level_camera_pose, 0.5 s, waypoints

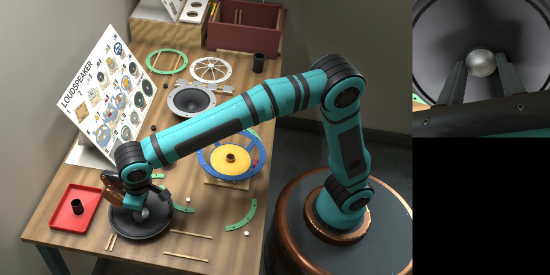R -161 1006 638, 0 100 0, -18 0 -98, 40. Base. Camera 1848, 2 73 68, 100 -3 0
R460752410500600500482500402040 B500500500

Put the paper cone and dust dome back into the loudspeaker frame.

R467736414500600500482500402032
